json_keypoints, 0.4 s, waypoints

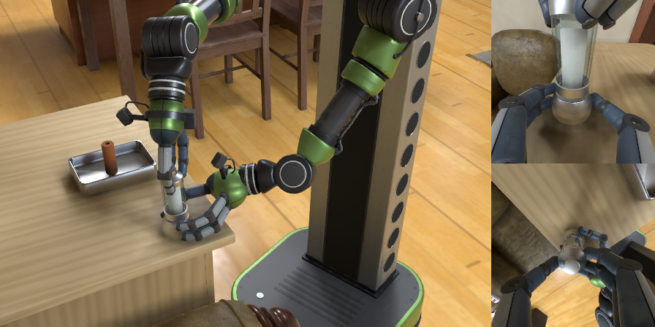R 561 -1 122, 0 1 -100, -83 -56 -1, 33, tips 0 -28 145, 12 24 146, -12 21 146. L 559 -1 21, 94 -24 -23, -27 -96 -8, 47, tips 0 32 145, 12 -30 146, -12 -35 145. Base. Camera 1147 661 751, -63 -53 -57, -64 77 -1
{"right": {"points": [560.8, -2.2, 241.7, 582.7, 14.1, 121.9, 538.8, -15.7, 121.5], "thumb": [0.0, -27.7, 145.3], "index": [11.5, 23.8, 146.2], "middle": [-11.5, 21.0, 146.2]}, "left": {"points": [445.8, 28.0, 48.7, 549.9, -33.7, 18.6, 567.9, 31.0, 23.7], "thumb": [0.0, 32.4, 145.1], "index": [11.5, -29.5, 146.2], "middle": [-11.5, -34.6, 145.1]}, "base": [0.0, 0.0, 0.000]}

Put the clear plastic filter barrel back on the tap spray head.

{"right": {"points": [560.8, -3.2, 241.0, 583.0, 11.9, 121.1, 539.3, -17.3, 120.8], "thumb": [0.0, -28.7, 145.3], "index": [11.5, 24.9, 146.2], "middle": [-11.5, 22.2, 146.2]}, "left": {"points": [444.9, 28.5, 47.9, 551.0, -26.0, 18.7, 565.0, 24.4, 22.3], "thumb": [0.0, -0.8, 133.6], "index": [11.5, -2.3, 136.8], "middle": [-11.5, -5.9, 136.7]}, "base": [0.0, -0.1, 0.000]}
